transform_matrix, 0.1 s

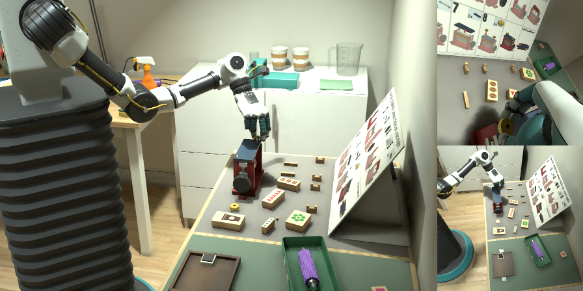R 545 -256 133, 0 0 -100, 8 -100 0, 18, tips 13 30 124, 24 63 125, 5 63 124, -10 43 56, -22 41 51. Base. Camera -117 -1439 728, 37 83 -42, 90 -43 -4
matrix: 0.996 0.085 0.003 0.545 0.085 -0.996 0.003 -0.256 0.003 -0.003 -1.000 0.133; gripper: 0.018; thumb: 0.013 0.030 0.124; index: 0.024 0.063 0.125; middle: 0.005 0.063 0.124; ring: -0.010 0.043 0.056; little: -0.022 0.041 0.051
base: 0.000 0.000 0.000

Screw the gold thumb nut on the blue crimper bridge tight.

matrix: 0.998 0.059 -0.005 0.545 0.059 -0.998 -0.004 -0.257 -0.005 0.004 -1.000 0.134; gripper: 0.003; thumb: 0.020 0.048 0.118; index: 0.023 0.056 0.123; middle: 0.005 0.056 0.121; ring: -0.010 0.044 0.055; little: -0.021 0.041 0.051
